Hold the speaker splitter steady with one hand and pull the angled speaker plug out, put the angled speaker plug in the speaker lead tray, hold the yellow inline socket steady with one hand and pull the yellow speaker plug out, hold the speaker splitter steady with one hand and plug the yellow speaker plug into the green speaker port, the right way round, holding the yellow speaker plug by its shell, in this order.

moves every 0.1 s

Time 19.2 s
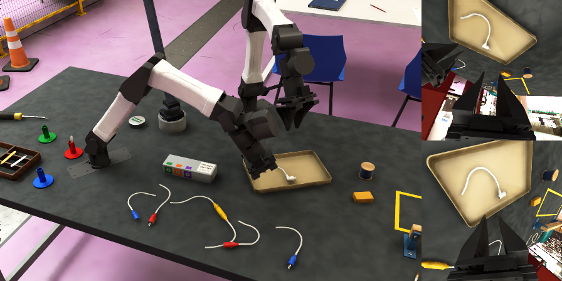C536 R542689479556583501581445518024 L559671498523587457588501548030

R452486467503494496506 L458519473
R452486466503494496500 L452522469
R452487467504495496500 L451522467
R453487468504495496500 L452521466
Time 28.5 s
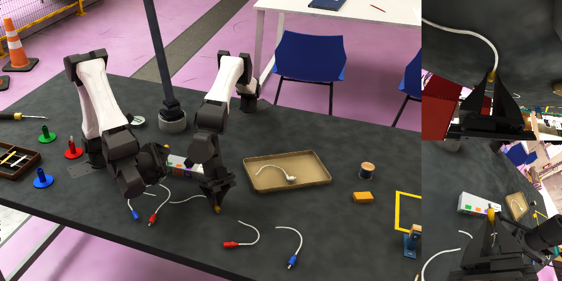C536 R469679485564552556563423499013 L504704454523586455589501546017

R483509545510504508500
R488507537508503507500
R492505526506502505500 L500502499
R496503514
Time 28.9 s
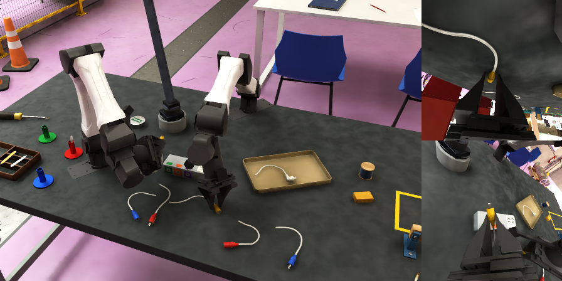C536 R464682500562551559570430488013 L504705454523586455589501546025

R498501506
hold
hold
R506499498504502502500 L500490501
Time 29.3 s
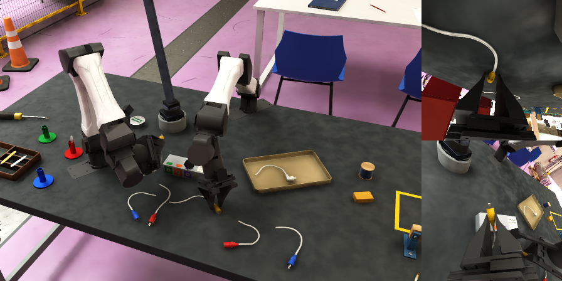C536 R463682501562551560571430487013 L504705454523586455589500546025

R512500496507503505500 L498478505
R518500493511505508500 L496466514498499503500
R521499491514506510500 L492460524496499508500
R523498490516507511500 L488462534495499513500
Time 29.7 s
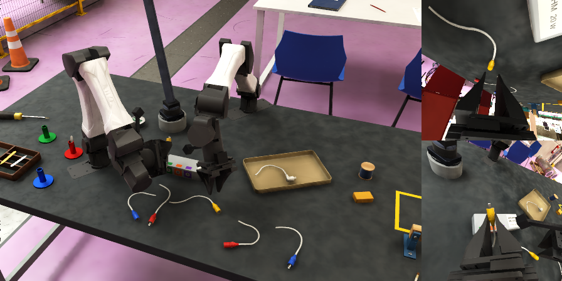C536 R470683498560549563577442473013 L502693460518586452588507547025

R525498489517507512500 L485467542494500516500
R525499489517507512500 L486470546494500518500
R525500489517507512500 L487471547494500519505
R523500489517506512500 L486470547494499519500
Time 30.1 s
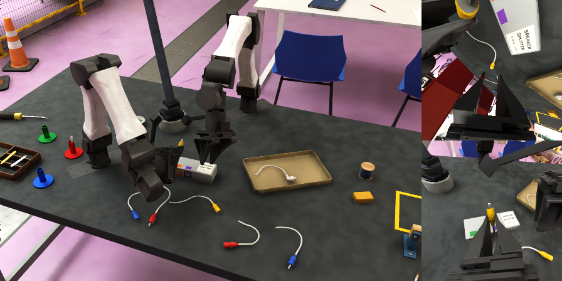C536 R479683494558545568581462456013 L497682476498584445584531545030

R522499490515506511500 L485470547493499519500
R517499493512505509500 L485469547493499519500
R512499495509504506500 L486470546494500519500
R507499497506502503500 L487475539494500516500
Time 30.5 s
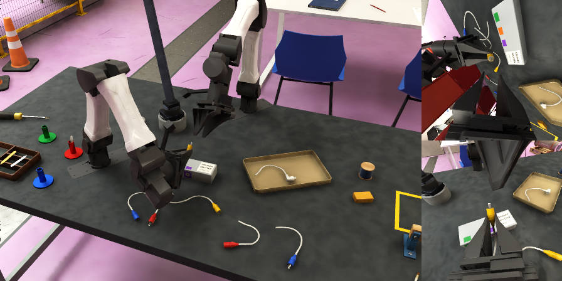C536 R484683492557542571582477447013 L492671492482577439574551542030

L487483530495500513500
L490495515497500509500
L492505501499500505500
L495507496
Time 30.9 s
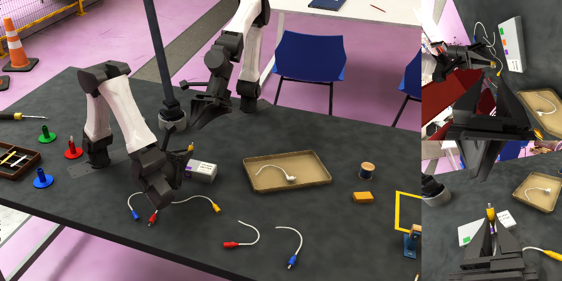C536 R485683492557541571582479447013 L488669498473571436568562540030

hold
hold
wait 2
L497507494500501502500
L497513489501503503500
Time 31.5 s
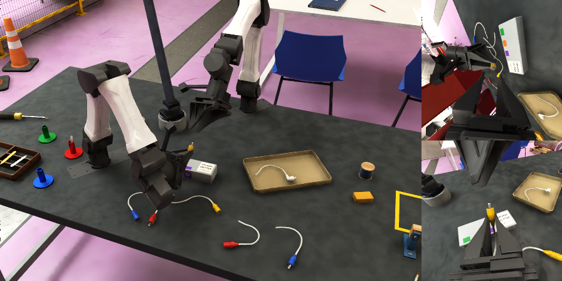C536 R485683492557541571582479447013 L488671496472571436567563540030

L496516486501504503500
L496515486
L496513488500502502500
L496511490500502501500
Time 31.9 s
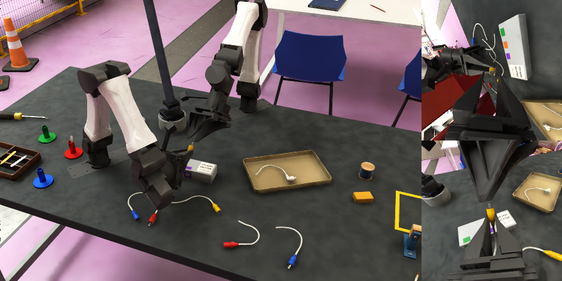C536 R485683492557541571582479447013 L487676492468571437567564538030

L496510491
L497509492
L498505494
hold
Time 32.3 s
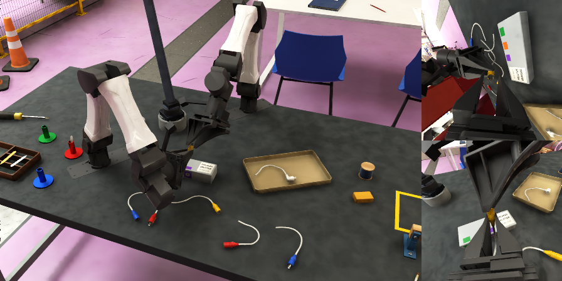C536 R485683492557541571582479447013 L486679489468571438567564538030

hold
L498499499500501501470
hold
L499499499
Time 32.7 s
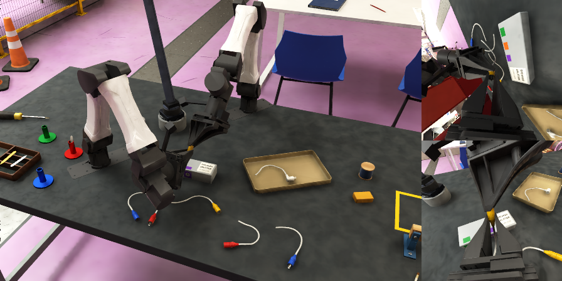C536 R485683492557541571582479447013 L486679489467571438567564538013

hold
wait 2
R500499500501500500531
hold
hold
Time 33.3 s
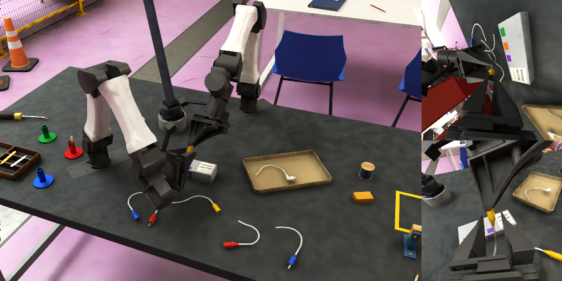C536 R485683492557541571582479447036 L486679489467571438567564538013

hold
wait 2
L499499499496508493500
L499499499489522481500
L501500499484533471500
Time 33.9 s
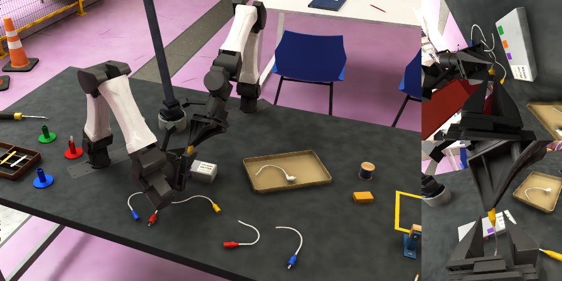C536 R485683492557541571582479447044 L486679489467571438576559527013

L500501500482538467500
L500501500482540465500
L501500500482539465500
L501500500482539465500
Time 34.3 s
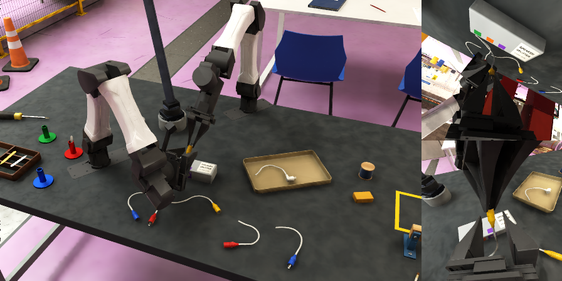C536 R485683492557541571582479447044 L485679489466571438594526478013

L501500499482539465500
L500501499481539465500
L500501499481539466500
L500500500481540465500
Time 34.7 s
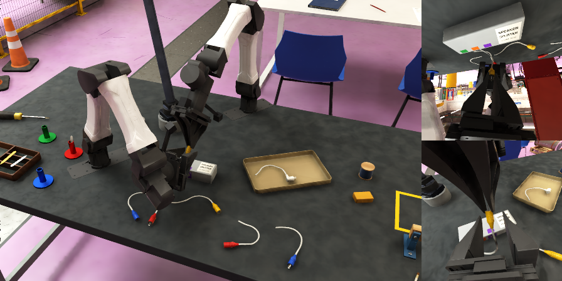C536 R485683492557541571582479447044 L486679489467571438565470430013

L500498499481539466500
L500498499481539466500
L500499499481539466500
L500499499481540465500
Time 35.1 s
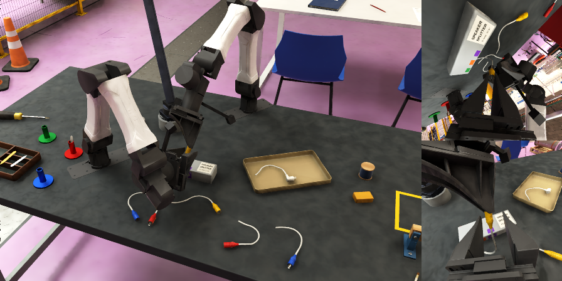C536 R485683492557541571582479447044 L486679489467571439512438422013

L500499499481539466500
L500499499484532472500
L500498499490518485500
L500498499
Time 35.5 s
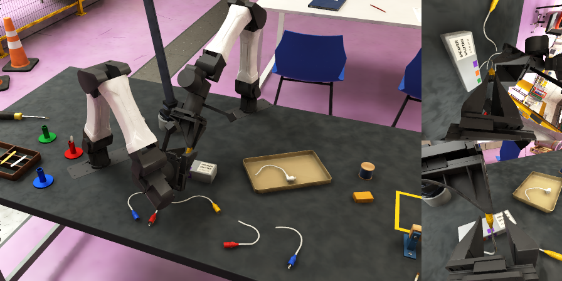C536 R485683492557541571582479447044 L486680489467572439451431446013

hold
hold
hold
R500499500503500499500
R500500500506500497500
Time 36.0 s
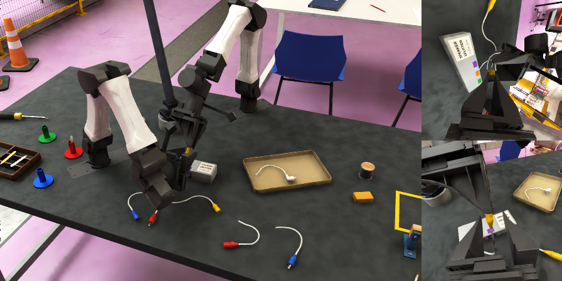C536 R485683492557540572582479446044 L486680489467571438451431447013

R498500501508499496500
R498500501508499496500
R498500500507500496500
R499501499506500497500
